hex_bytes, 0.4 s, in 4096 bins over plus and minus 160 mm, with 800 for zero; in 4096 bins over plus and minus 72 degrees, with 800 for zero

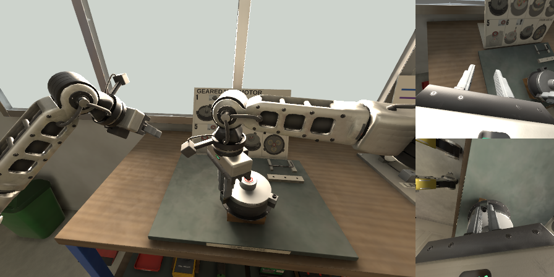R 43 316 289, 0 100 -1, -43 1 90, 14. L -169 227 425, 34 71 62, 88 0 -48, 44. Base. Camera 441, 0 51 86, 100 0 0

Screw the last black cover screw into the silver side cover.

8048027FE8017FB30EE048008008008008008009A2800800800
